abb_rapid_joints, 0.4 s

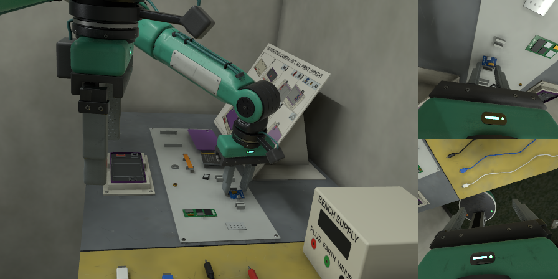R joints 54 56 -64 128 -108 98 -114, 437 -246 262, 0 0 -100, 0 -100 0, 110. L joints 56 16 -78 56 54 -84 -32, 665 166 23, -6 21 -98, -96 -27 0, 31. Torso joints 801. Base. Camera 496 -703 451, 11 93 -35, 99 -8 10
T_ROB_R: MoveAbsJ [54.2,56.4,-63.8,128.4,-107.9,97.8,-113.8], vmax, fine, tool0;
T_ROB_R: g_MoveTo 110.0;
T_ROB_L: MoveAbsJ [55.7,15.8,-77.6,55.8,54.1,-84.1,-32.4], vmax, fine, tool0;
T_ROB_L: g_MoveTo 31.5;
Set_torso [801.4];
Set_base [0.0,0.0,0.0];

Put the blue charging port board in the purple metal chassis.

T_ROB_R: MoveAbsJ [54.2,56.4,-63.8,128.4,-107.9,97.9,-113.7], vmax, fine, tool0;
T_ROB_L: MoveAbsJ [54.4,20.5,-74.0,62.9,56.6,-81.3,-32.7], vmax, fine, tool0;
T_ROB_L: g_MoveTo 29.1;
